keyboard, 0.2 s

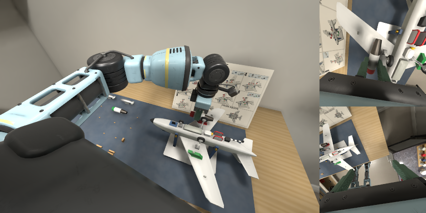R 422 136 58, 0 100 0, 88 0 -48, 110. L 160 392 328, 0 100 0, -36 0 -93, 25. Base. Head 29 46. Camera 549, 0 72 69, 100 0 0

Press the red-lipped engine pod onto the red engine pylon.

L> x24
